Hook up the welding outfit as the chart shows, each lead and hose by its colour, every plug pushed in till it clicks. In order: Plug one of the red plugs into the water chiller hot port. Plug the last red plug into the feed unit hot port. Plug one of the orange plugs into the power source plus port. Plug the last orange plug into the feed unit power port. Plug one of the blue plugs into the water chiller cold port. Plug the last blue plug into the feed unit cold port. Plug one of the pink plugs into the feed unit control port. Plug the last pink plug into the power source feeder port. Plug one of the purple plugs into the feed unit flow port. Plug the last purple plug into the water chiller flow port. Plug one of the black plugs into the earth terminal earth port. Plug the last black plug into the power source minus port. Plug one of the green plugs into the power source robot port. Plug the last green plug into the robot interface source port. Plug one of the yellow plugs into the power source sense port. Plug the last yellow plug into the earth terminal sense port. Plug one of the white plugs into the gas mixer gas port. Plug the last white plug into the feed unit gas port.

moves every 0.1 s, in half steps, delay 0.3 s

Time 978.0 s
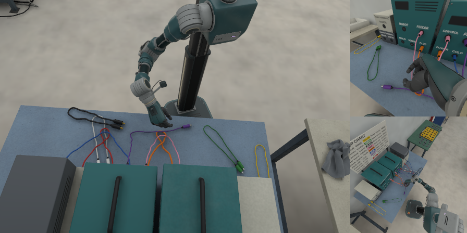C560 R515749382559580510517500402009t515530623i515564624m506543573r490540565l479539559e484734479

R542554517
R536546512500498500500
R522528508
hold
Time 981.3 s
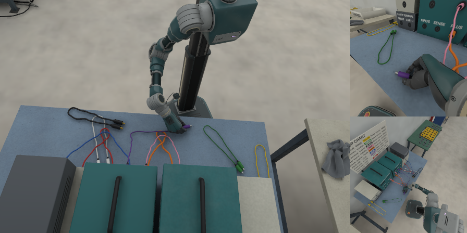C560 R534777389557580518530500405006t517532626i516563627m506543574r490540566l479539560e497739484

Rt501532486m500500497r500500497l501501497
Rt501531486m500500497r500500497
Rm500500497r500500497l500500498
Rm500500497r500500497l500500498
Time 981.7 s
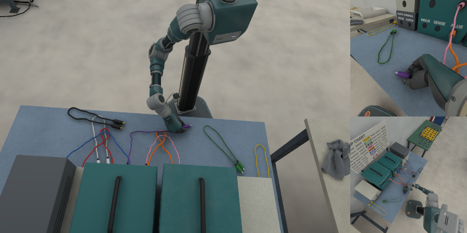C560 R534777389557580518530500405003t518534624i517560625m506544571r490540563l479539557e497739484

hold
R502502500m500500497r500501497l500501498
R502492500
R502480502m500500497l500501498
R502456502t503527488i504474488r499501498
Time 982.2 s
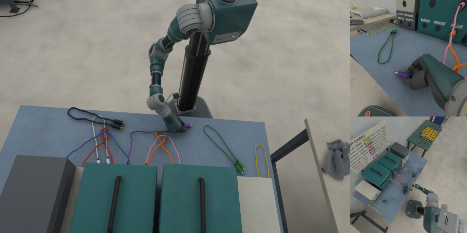C560 R534777389557580518530500405003t518534624i517560625m506544567r491540559l479540554e497739484

R500438500t503519493i502482493m500501498
R492422496500504500500t502514496i501487496m500501498l500501499
R480416494500510500500i502487496r500502499
R462418485500520500500t502515495
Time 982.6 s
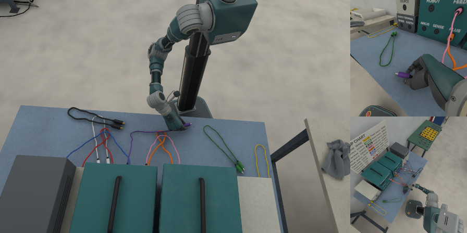C560 R534769389556581518530500405003t516534624i515561625m506544564r490542556l478541551e495738484

R446424477500528500500e488496492
R434428471500532500500
R432430469500536500500t503518494i503483494
R432438469500536500500t503516495i503485495
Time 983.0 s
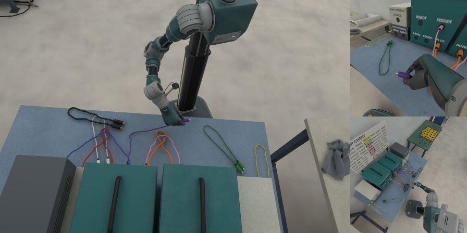C560 R528754386558581512520500402004t516534625i515561625m507545562r490543556l478542551e491736483

R436446471500536500500t503518494i503483494
R440454473500538500500t502516495i502485495
R444462475500538500500t502516494
R446468475500538500500
